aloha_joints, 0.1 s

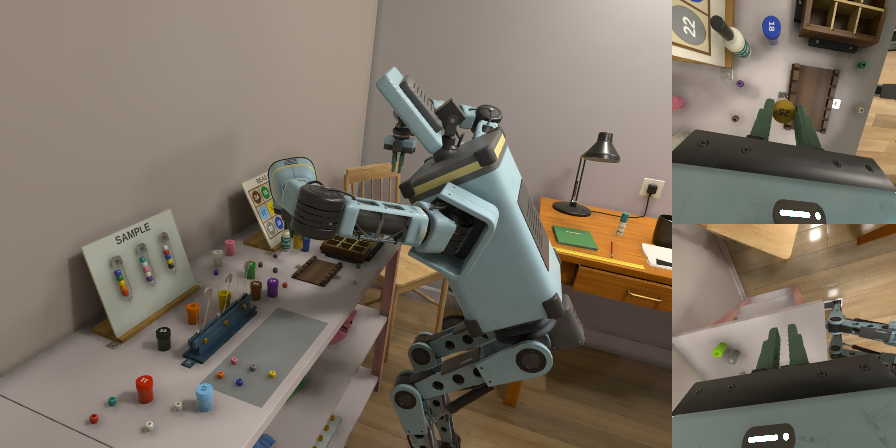R joints 39 113 7 121 115 -88 122, 380 -424 183, 1 -1 -100, -100 2 -1, 13. L joints 141 49 -103 108 -68 73 -40, 496 175 109, -3 -31 -95, -100 9 0, 28. Torso joints 297. Base. Camera -43 1348 677, 32 -87 -38, -92 -37 8
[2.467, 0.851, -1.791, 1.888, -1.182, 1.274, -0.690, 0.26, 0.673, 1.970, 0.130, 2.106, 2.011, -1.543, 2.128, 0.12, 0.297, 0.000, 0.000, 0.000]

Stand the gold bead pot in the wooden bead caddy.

[2.437, 0.716, -1.751, 1.881, -1.135, 1.294, -0.863, 0.20, 0.672, 1.969, 0.129, 2.106, 2.011, -1.542, 2.128, 0.12, 0.297, 0.000, 0.000, 0.000]
